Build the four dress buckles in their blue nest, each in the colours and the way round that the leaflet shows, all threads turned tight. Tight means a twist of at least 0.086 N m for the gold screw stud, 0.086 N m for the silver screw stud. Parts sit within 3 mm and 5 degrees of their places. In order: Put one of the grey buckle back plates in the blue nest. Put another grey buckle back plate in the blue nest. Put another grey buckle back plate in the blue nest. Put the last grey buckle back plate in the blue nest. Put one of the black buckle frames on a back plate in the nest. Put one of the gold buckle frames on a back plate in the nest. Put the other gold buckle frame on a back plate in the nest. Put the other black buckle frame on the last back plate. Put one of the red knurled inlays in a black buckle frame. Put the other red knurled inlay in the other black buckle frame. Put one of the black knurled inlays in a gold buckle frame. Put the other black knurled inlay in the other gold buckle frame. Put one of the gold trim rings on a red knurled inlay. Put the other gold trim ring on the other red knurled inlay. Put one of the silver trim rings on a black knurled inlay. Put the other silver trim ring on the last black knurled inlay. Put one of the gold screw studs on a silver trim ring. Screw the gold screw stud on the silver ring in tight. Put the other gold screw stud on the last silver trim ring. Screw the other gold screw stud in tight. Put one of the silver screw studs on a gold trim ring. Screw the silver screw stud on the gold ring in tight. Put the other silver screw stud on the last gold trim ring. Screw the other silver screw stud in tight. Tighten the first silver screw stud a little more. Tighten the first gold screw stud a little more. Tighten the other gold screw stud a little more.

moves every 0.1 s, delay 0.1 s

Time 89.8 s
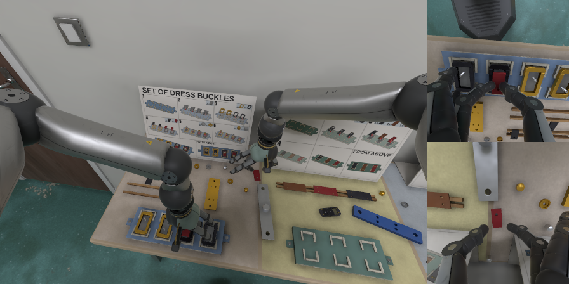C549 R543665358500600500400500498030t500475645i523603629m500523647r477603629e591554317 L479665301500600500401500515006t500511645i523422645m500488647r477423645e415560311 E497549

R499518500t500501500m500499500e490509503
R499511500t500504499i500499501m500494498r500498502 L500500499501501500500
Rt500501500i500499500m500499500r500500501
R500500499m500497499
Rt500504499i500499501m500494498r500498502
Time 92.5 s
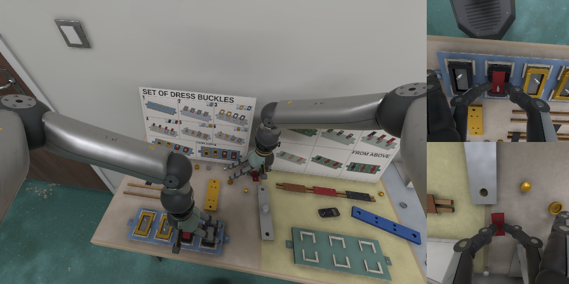C549 R542674358500600500400500498006t500491645i523599632m500515647r477602630e588559318 L479669301500600500401500516020t500520645i523398630m500482646r477398629e415562311 E497549

Ri500494504r500494505
Ri500496503r500494505
R500499499i500497502r500494505
R500497499r500494505
R500490499 L499493500
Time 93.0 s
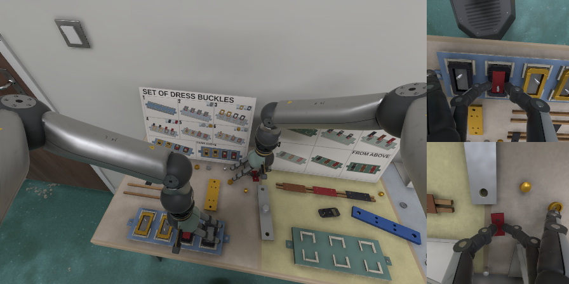C549 R542674358500600500400500498006t500490645i523589640m500514647r477592638e588559318 L479669301500600500401500516020t500520645i523398630m500482646r477398629e415562311 E497549

R500480499 L497482502
R495471492i500501499 L490477511
R485465482500501500500 L477482525
R476471470500502500500 L467488538e467484488
R467485460500503500500 L462494544e470488487
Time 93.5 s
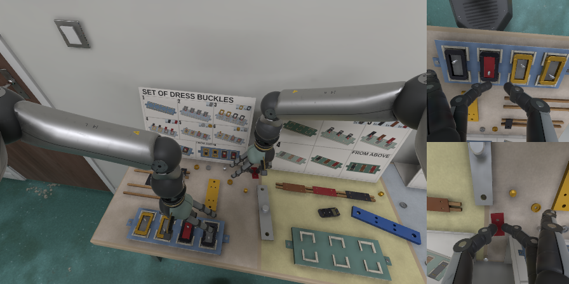C549 R538661354499600500400499499006t500490645i523585643m500514646r477588641e591553317 L472661310500600500401500516020t500520645i523398630m500482646r477398629e409556309 E497549

R463497455499504500500 L462499544e476491489
R462501453499504500500 L461500545500501500500
R463501452500503500500 L462499545
R463500452500503500500e474507508 L462498545
R464499453499503501500e470506508 L463500543
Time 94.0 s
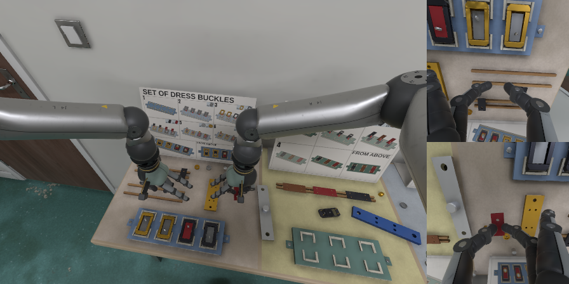C549 R519660329500600500400500505006t500490645i523584643m500514646r477587641e586554319 L452660334500600500401500517020t500520645i523398630m500482646r477398629e396551303 E497549

R463500452499503501500e466509507 L464502542
R464501454499503500500e464509507 L471507533
R465501455500503500500 L483512520
R473505462500503500500 L493514507
R482509475
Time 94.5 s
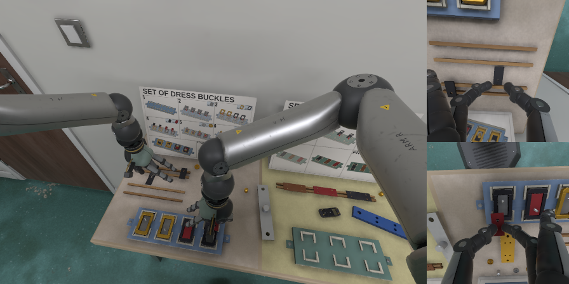C549 R501660305500600500401500511006t500490645i523584643m500514646r477587641e567558322 L438664351501600500401501517020t500520645i523398630m500482646r477398629e396552302 E497549

R492510487
R498505495 L502499499
hold
hold
R501499500500501500500
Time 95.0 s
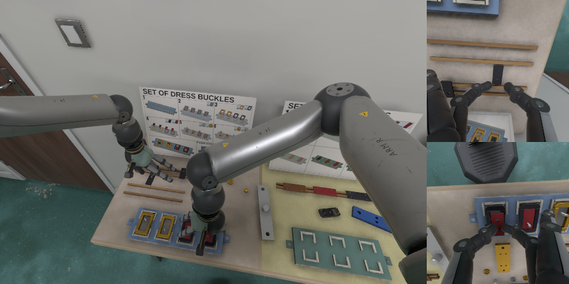C549 R497664300500600500401500512006t500490645i523584643m500514646r477587641e560562322 L437665352500600500401500517020t500520645i523398630m500482646r477398629e396553303 E497549

hold
hold
R504505500500501500500 L502507499500501500500
R506510500500502500500 L504515500500502500500
R505511500 L504520500
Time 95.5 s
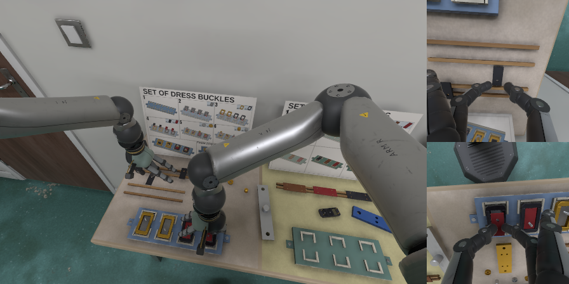C549 R498665301500600500401500514006t500490645i523584643m500514646r477587641e561563322 L438668352500600500402500518020t500520645i523398630m500482646r477398629e397554303 E497549

R502510500 L502519500
L501515499e508508504
R500501498 L501509499500501500500
R501501498 L500504498
hold
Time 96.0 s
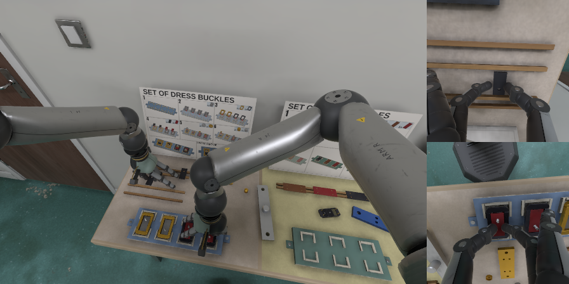C549 R498669301500600500401500515006t500490645i523584643m500514647r477587641e561566322 L439676352500600500402500520020t500520645i523398630m500482646r477398629e400559305 E497549

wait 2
Lt500500501
hold
R502499500 Lm500501501
hold
Lm500501500
hold
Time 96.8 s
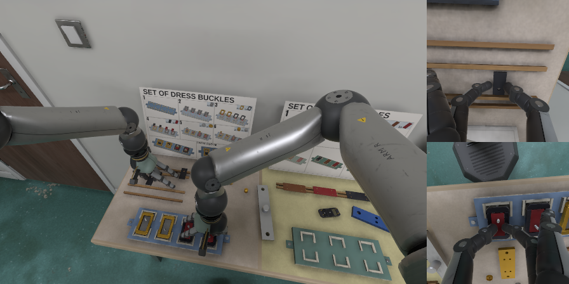C549 R499669301500600500401500515006t500490645i523584643m500514647r477587641e561566322 L439676352500600500402500520020t500519645i523398630m500482647r477398629e400559305 E497549

Lt500501500
hold
L501499499m500499500
L501497499
hold
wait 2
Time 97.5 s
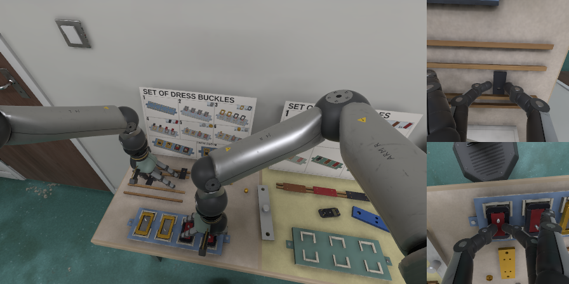C549 R499669301500600500401500515006t500490645i523584643m500514647r477587641e562566322 L439675352500600500402500520020t500520645i523398630m500482647r477398629e400559305 E497549

hold
Rt500507497 Lt500498500m500502500
Rt500503498i500508495m500492497r500504497 Lt500495500m500505500
Rt500495500i500515490m500498499r500511492 Lt500495500m500505500
Rt500490500i500512491m500503500 Lt500495500m500505500
Rt500490500i500513490m500504500 Lt500495500m500505500
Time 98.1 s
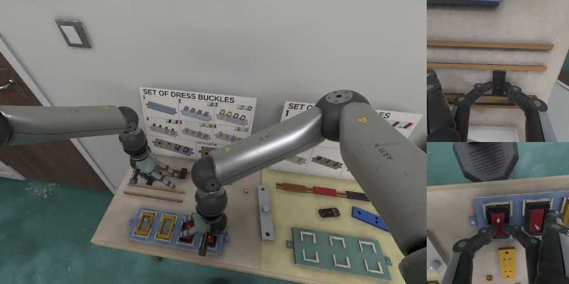C549 R499669301500600500401500515007t500489645i523592638m500514647r477592638e562566322 L439675352501600500402501520013t500516645i523398630m500486647r477398629e400559305 E497549

Ri500510492m500504500 Lt500495500m500506500
Rm500502500r500504496 Lt500495500m500506500
Ri500504496r500504496 Lt500495500m500506500
Lt500497498m500505497r500501501
Rr500502498 Lt500494497i500503502m500510495r500504504
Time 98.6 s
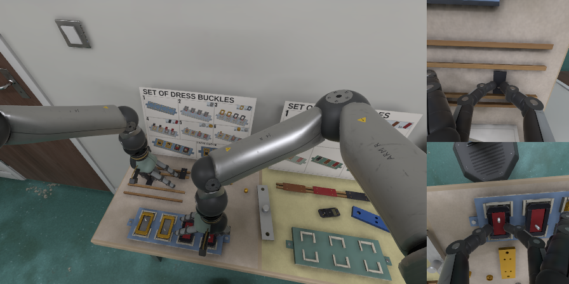C549 R499669301500600500401500515020t500480645i523602630m500518647r477598634e562566322 L439675352501600500402501520005t500513646i523398630m500490648r477398629e400559305 E497549

Lt500492496i500507506m500513494r500506505
Lm500513494r500506505
Li500506505r500506505
L500498498i500507505r500506505
R501498499 L500495498i500506505r500507505
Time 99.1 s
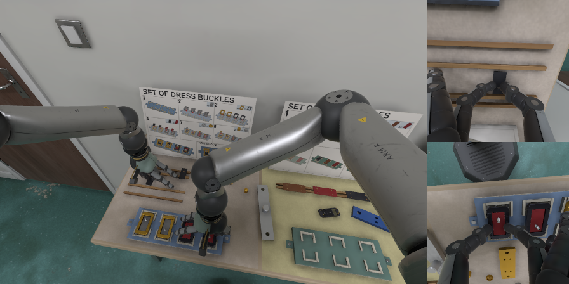C549 R499669301500600500401500515020t500480645i523602629m500518647r477596635e561566322 L439675352500600500402500520006t500513645i523405636m500489647r477404635e400559305 E497549

R502487500500498500500 L501485499
R504475501500493500500 L502475498i500504502
R511476506501479500500 L502467488i500502501r500504502
R519485510501465500500e518479500 L504465474500499500500r500504503
R522492512500459500500e520480499 L505476460500498500500r500505503
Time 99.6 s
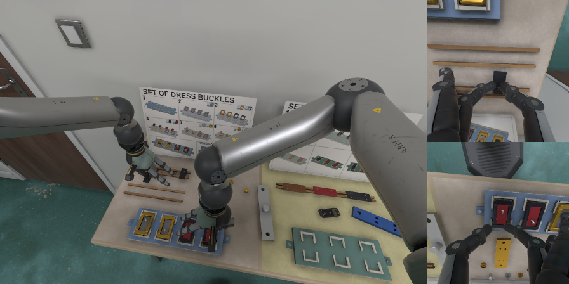C549 R501662302500600500400500499020t500480645i523602629m500518647r477596635e565560322 L439666350500600500402500520006t500513645i523414642m500489647r477412640e396553303 E497549

R521496512500460500500 L506491448e479495485
R517498511500467500500 L507500442500499500500r500499499e482499486
R511498507500477500500 L507500443500498500500r500500499
R506499503500488500500 L507502443r500501500
R503499500 L506503448499499500500r500503502
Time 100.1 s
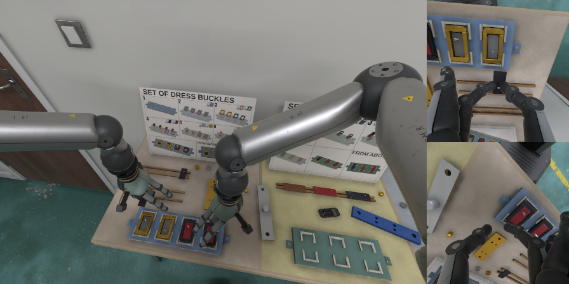C549 R510659309500600499421499438020t500480645i523602629m500518647r477596635e573552322 L442660321500600501401500516006t500513645i523416643m500489647r477416642e385550294 E497549

L505508464499499500500r500505502
L503512479
L502508491r500502501
Lr500502501
hold
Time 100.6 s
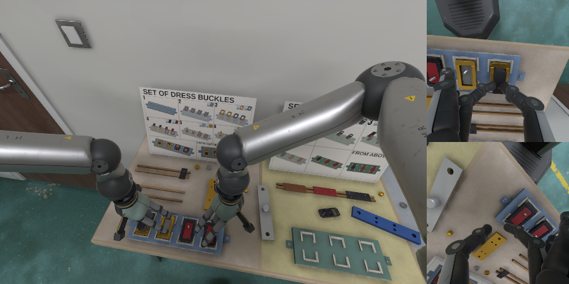C549 R511659309500600499422499438020t500480645i523602629m500518647r477596635e574552322 L444664307500600500401500515006t500513645i523416643m500489647r477420644e382554292 E497549

L500499498
L500500499
L500506500
L501511501500501500500
L501512500e504504504
L501509499
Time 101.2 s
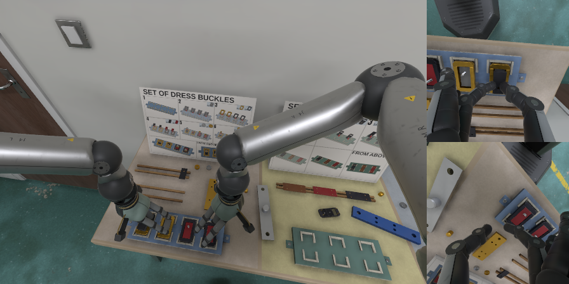C549 R511659309500600499422499438020t500480645i523602629m500518647r477596635e574552322 L444667307500600500401501516006t500513645i523416643m500489647r477422645e382556292 E497549

L500505499
hold
hold
L501499499
hold
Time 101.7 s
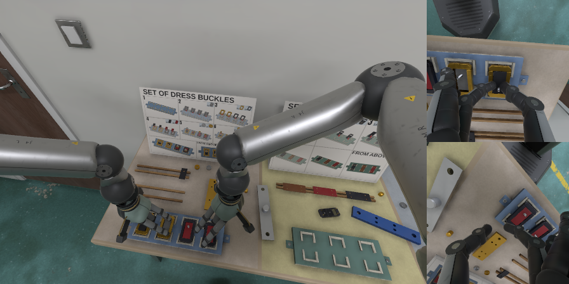C549 R511659309500600499422499438020t500480645i523602629m500518647r477596635e574552322 L444669307501600500401501516006t500513645i523416643m500489647r477422645e383557293 E497549

hold
hold
L502499499
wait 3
L501499500
L501499501
hold
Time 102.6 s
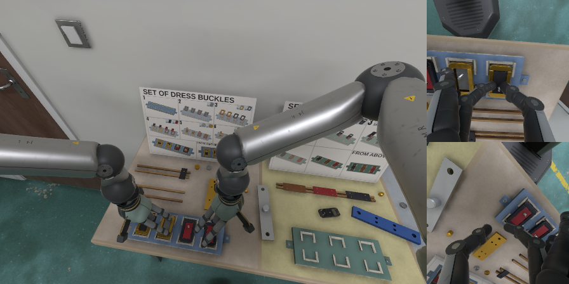C549 R511659309500600499422499438020t500480645i523602629m500518647r477596635e574552322 L444669308501600500401501516006t500513645i523416643m500489647r477422645e383557293 E497549

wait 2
L500498499t500493497i500494496m500511495r500498499
Lt500499498i500493495m500504497r500488494
L501498499t500505499i500487491m500496499r500480488
R501499500 L501496499t500507500m500492500r500482488
R506499507500503500500 L502486501t500507500r500486489
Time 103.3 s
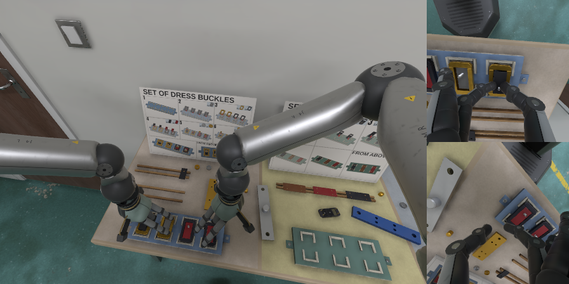C549 R511659309500600499422499438020t500480645i523602629m500518647r477596635e574552322 L444669308501600500401501516007t500514645i523412641m500490646r477412640e383556293 E497549

R511500516500507500500 L505477507t500504500
R517500526500510500500 L514478524i500496496m500498500r500495496
R520500531500512500500 L523485541500499501500i500496496
R518499528500511500500 L528492552e537494528
R512499519500508500500 L530497554500499500500i500498498e539497527
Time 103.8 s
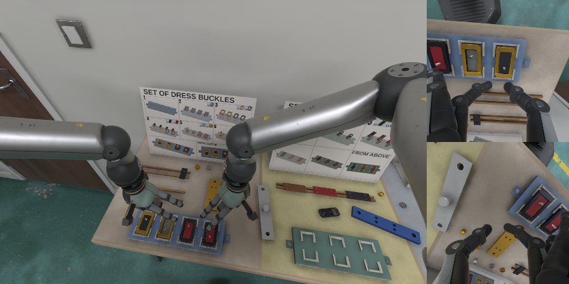C549 R517659319500600499414499449020t500480645i523602629m500518647r477596635e582552321 L449661318500600500401500516020t500520645i523403634m500482647r477397629e389552298 E497549

R506499508501504500500 L529499554i500497498
R502499501 L528500553501499500500
L528499552501499500500
L526501548i500496497
R500500499 L520506536501499500500i500496496
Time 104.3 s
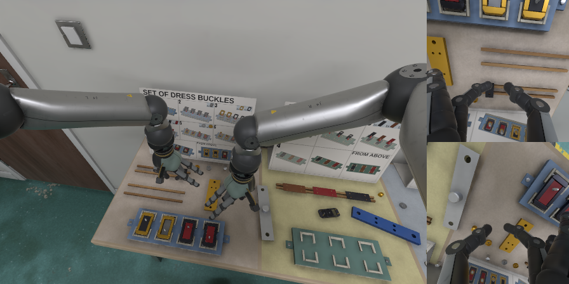C549 R520660324500600500410500455020t500480645i523602629m500518647r477596635e584552319 L464661347500600499401500514020t500520645i523403634m500482647r477397629e411553310 E497549

L512509521i500496496
L504507509
hold
hold
hold
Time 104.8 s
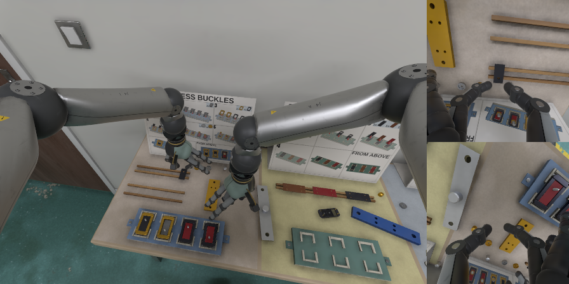C549 R520660324500600500410500455020t500480645i523602629m500518647r477596635e584552319 L470664359500600500401500513020t500520645i523398630m500482647r477397629e422557313 E497549

Li500499500
hold
hold
L499499499
hold
hold
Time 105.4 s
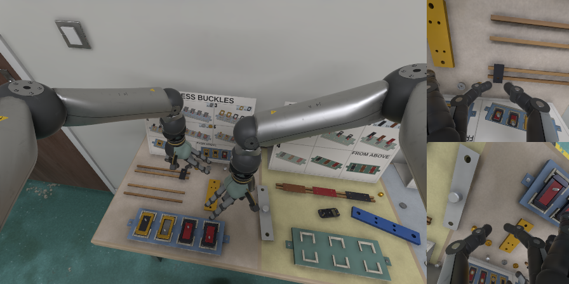C549 R520660324500600500410500455020t500480645i523602629m500518647r477596635e584552319 L470664359500600500401500513020t500520645i523397629m500482647r477397629e422557313 E497549

hold
L500512497500501500500
L501524496e509512501
L501525497500501500500e510514501
L500516499
L500508499
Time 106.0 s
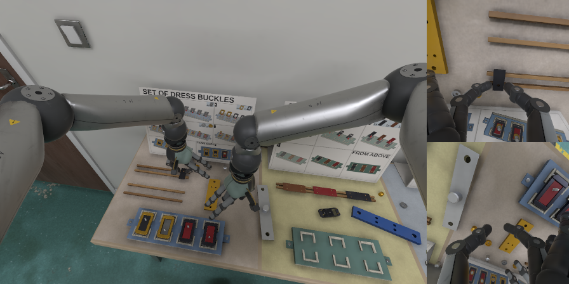C549 R520659324500600500411500455020t500480645i523602629m500518647r477596635e584551319 L470671358500600500401500514020t500520645i523397629m500482647r477397629e424560313 E497549

L500502498
hold
hold
Lt500499500m500502500
Lt500496500m500505500
hold
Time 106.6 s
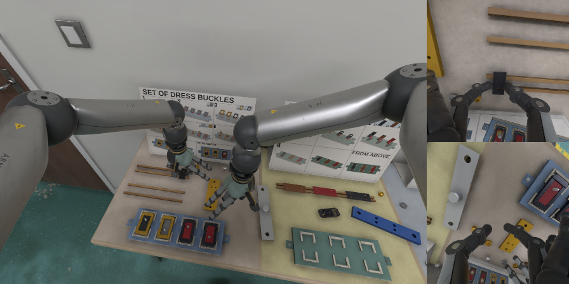C549 R520659324500600500410500455020t500480645i523602629m500518647r477596635e584551319 L470674358500600500401500515019t500519645i523397629m500483647r477397629e425562313 E497549

Lt500496500m500505500
Lt500496500m500505500
Lt500496500m500500499
Lt500496500m500499499
Lt500496500
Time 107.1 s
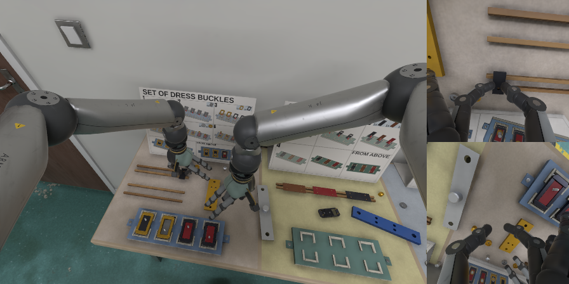C549 R520659324500600500410500455020t500480645i523602629m500518647r477596635e584551319 L470673358500600500401500515009t500513645i523397629m500487646r477397629e424561313 E497549

Lt500496500
L500500499t500496500
Lt500496501m500499501
Lt500501500m500499500
Lt500498499i500501501m500505499r500501501
Lt500494497i500505504m500511496r500504504
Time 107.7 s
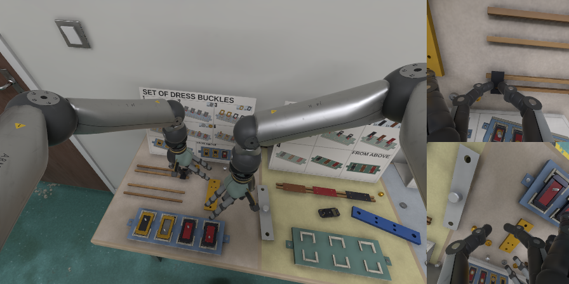C549 R520659324500600500410500455020t500480645i523602629m500518647r477596635e584551319 L470673358500600500401500515006t500509645i523397629m500485646r477397629e425561314 E497549

Lt500493497i500506505m500513496r500506505
Li500506505r500507506
Li500506505r500506505
L499498499i500506505r500506505
R501499499 L499494499i500507505r500507505
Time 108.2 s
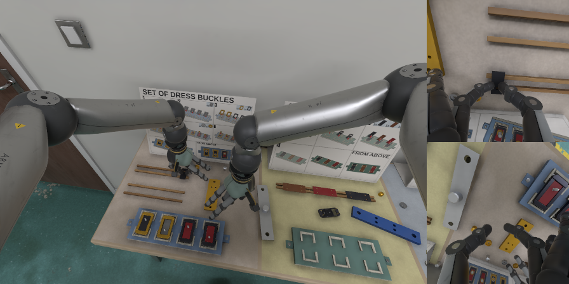C549 R520659324500600500410500455020t500480645i523602629m500518647r477596635e584551319 L470673358500600500401500515006t500510645i523405636m500486647r477405636e425561313 E497549

R510499499500502500500 L500483499
R520499500500504500500 L500472497500503500500
R523499500500505500500 L499469489500517500500i500504502r500503502
R521499499500505500500 L497472480500531500500
R512499499 L495484475500540501500i500504502e489476497
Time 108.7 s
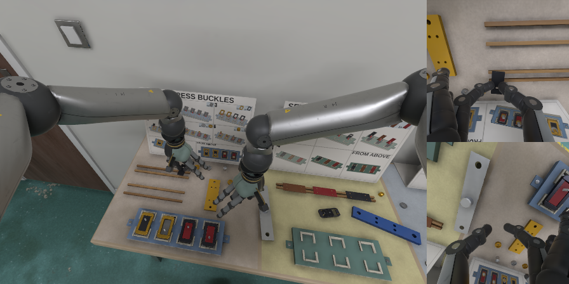C549 R527659324499600500408499461020t500480645i523602629m500518647r477596635e590551317 L470662355500600500405500531006t500510645i523413641m500486647r477411640e420555313 E497549

L494495473500544501500i500505503
L495500473499546501500
L495500473499546500500
R500500499 L495500473500545500500e495486497
L495500472500545500500
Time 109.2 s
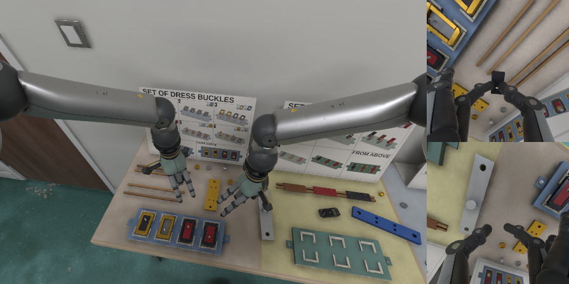C549 R529659325500600500407499462020t500480645i523602629m500518647r477596635e593551316 L467660341500600500459500591006t500510645i523418644m500486647r477413641e415544311 E497549

L495500472500546500500e491495496
Re498498502 L495500473500545501500e489499496
L495500472500546501500e487505496
L494500473499546501500e482512495
L495501472499546500500e485509495
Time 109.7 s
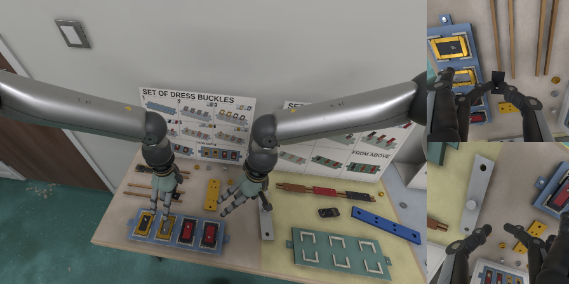C549 R530659325500600500407500462020t500480645i523602629m500518647r477596635e593550316 L465660327500600500543500590006t500510645i523419644m500486647r477413641e409541309 E497549

L495500473500545500500e491500496
L495499472500546501500e490504496
L496499473500545501500
L495501473500544500500e494502497
L495502475500542500500e491508496
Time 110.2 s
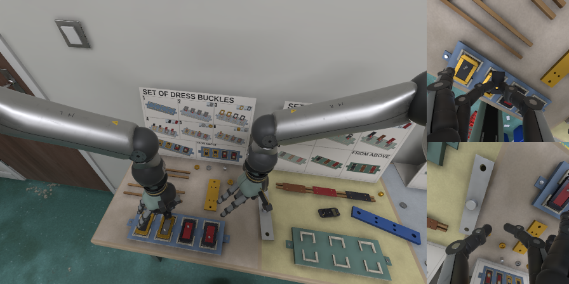C549 R530659325500600500407500462020t500480645i523602629m500518647r477596635e593551316 L462660313500600500596500528006t500510645i523419644m500486647r477413641e403544306 E497549

L496508481500531500500e495513498
L498513488500519500500e498511500
L500510494500510500500
L500503498
hold
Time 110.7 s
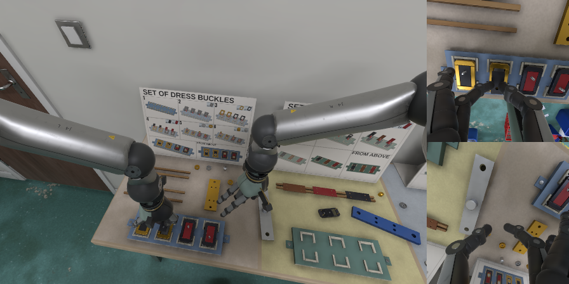C549 R530660325500600500407500462020t500480645i523602629m500518647r477596635e593551316 L461665305500600500599500485006t500510645i523419644m500486647r477413641e401549305 E497549

hold
hold
hold
R497499506500508500500m500498499r500507494
R493500514500517500500t500503499i500498502m500493498r500505495
R489501522500526500500t500501500i500501500m500499500r500506495
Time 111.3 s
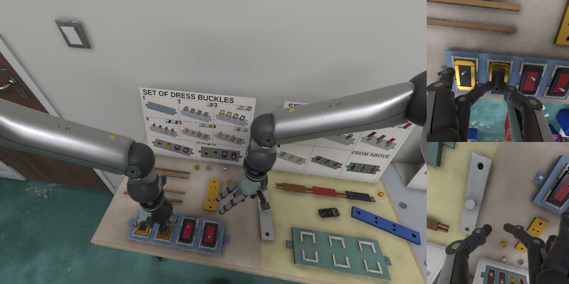C549 R529659327500600500405500470019t500480645i523602629m500517646r477598633e593551316 L461665306500600500599500486006t500510645i523419644m500486647r477413641e401549306 E497549

R486501528500534500500t500501500i500500501m500499500
R484501532500538500500t500500501i500500499m500503501
R484501533500539500500e479508506
R485502532501538500500i500501499e476508507
R486504529501534500500
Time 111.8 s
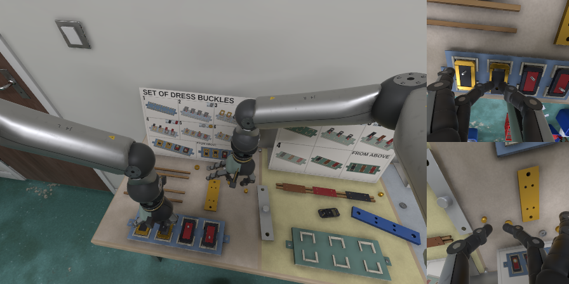C549 R521661343500600499406500534018t500481645i523602629m500516646r477602630e584556319 L461665305500600500599500486006t500510645i523419644m500486647r477413641e401549305 E497549

R490510520500524501500
R495514510500513501500
R499511503501505500500
hold
hold
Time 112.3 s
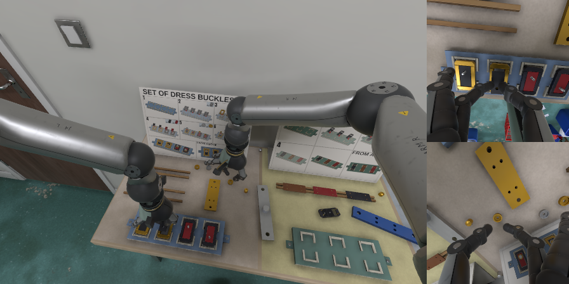C549 R517666351500600500421500562018t500481645i523603629m500517646r477602629e576561321 L461664305500600500599500486006t500510645i523419644m500486647r477413641e401548305 E497549

hold
R500510499 L501505498
R500520500 L502510496
R500520499 L502511497500501500500
R500514499 L501509498
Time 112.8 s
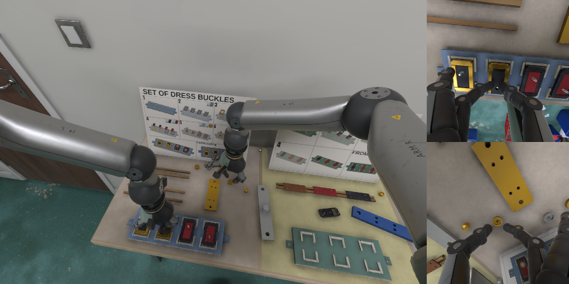C549 R517671351500600500421500562018t500481645i523603629m500517646r477602629e575564321 L461667305500600500599500486006t500510645i523419644m500486647r477413641e401550306 E497549

R500507499 L500504499
L500501499
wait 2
Rt500502500m500499500
Rt500506500m500495500 Lt500497498i500494497m500508496r500496497
Lt500504499i500489493m500501498r500493495
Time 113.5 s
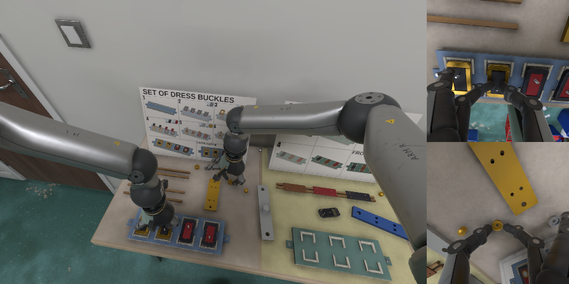C549 R517674351500600500421500562018t500482645i523603629m500517646r477602629e574566320 L461669305500600500599500485006t500510645i523419644m500486647r477413641e402552306 E497549

Rt500506500m500495500 Lt500509500i500482487m500496500r500487490
Rt500506500m500495500 Lt500509500r500488490
Rt500506500m500495500 Li500490492m500495501
Rt500506500m500500499 Li500495495m500498500
Rt500501499m500497499
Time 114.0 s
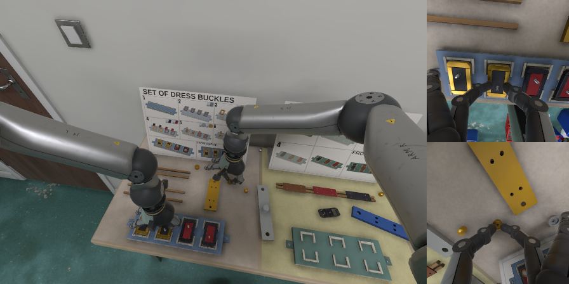C549 R517674351500600500421499562004t500489645i523603629m500511647r477602629e574566321 L461669305500600500599500485018t500518645i523400632m500483647r477400631e402552306 E497549

Rt500504498i500497503m500492497r500498501
Rt500504497i500494505m500489496r500495504
Ri500494505m500490496r500494505 Li500500501
Ri500494505r500494505 Li500500501
Ri500494505r500494505 Li500500501
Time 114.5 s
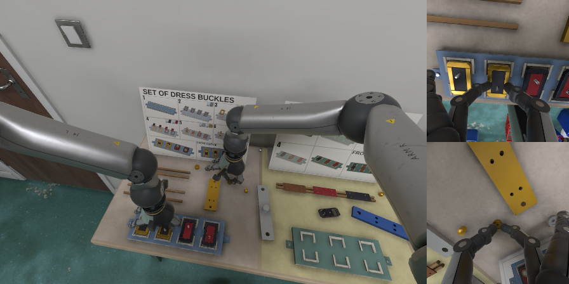C549 R517674351500600500421499562004t500490645i523598633m500512647r477598633e574566320 L461669305500600500599500485020t500520645i523397629m500482646r477398629e402552306 E497549

R501498499i500493505r500493505
R501494499 L500497499
R500483499 L500486500500498500500i500499499
R499474496500499500500i500496502r500496502e502483502 L498476502500493500500
R493469481500494500500i500496502r500496502 L493477508500479500500i500498498
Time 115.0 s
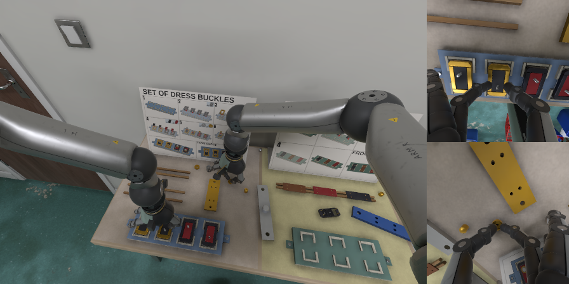C549 R517671351500600500421499561004t500490645i523590639m500511647r477590639e575564320 L461667305500600500599500486020t500520645i523399631m500482646r477398629e401550305 E497549

R487471464500487500500i500495503r500496502 L488485515500466500500
R481482451500481500500i500495502r500495502 L485491520500459500500
R478494444500479500500 L484496520500457500500e489500493
R477500441500478499500 L485498519500458500500
R476501440500477500500e475500504 L486498518500460500500
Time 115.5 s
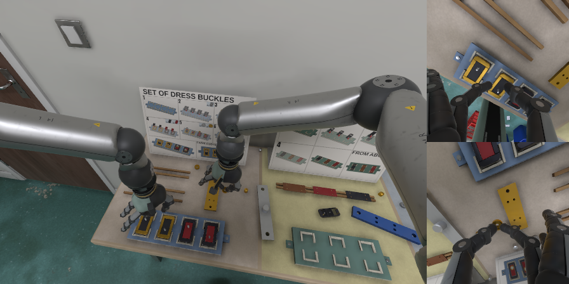C549 R509660332499600501408499540004t500490645i523582643m500511647r477583642e576558321 L455660313500600500589500545020t500520645i523399631m500482646r477398629e394547301 E497549

R477500442499478500500e473502503 L489498513500469500500
R479500444499479500500e470506502 L492498510501479500500
R485502457500484500500e475507501 L497499505501489500500
R491504471500489500500e483505501
R495501485
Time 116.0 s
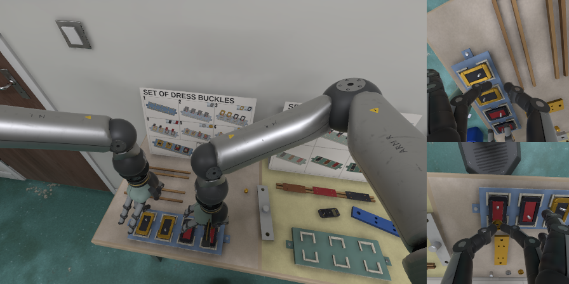C549 R498661303500600501400500502004t500490645i523582643m500511647r477582643e562560323 L450660320500600500556500583020t500520645i523399631m500482646r477398629e391548299 E497549

R499500495499498500500
R501499499
hold
hold
hold
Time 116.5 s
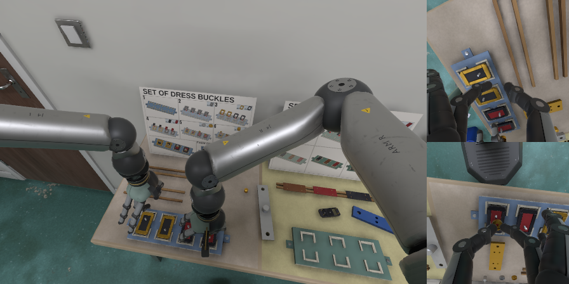C549 R497661299500600500400500497004t500490645i523582643m500511647r477582643e559560323 L450659320500600500556500583020t500520645i523399631m500482646r477398629e391548299 E497549

hold
L502499498
hold
L501499499
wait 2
R502506497
R503512495
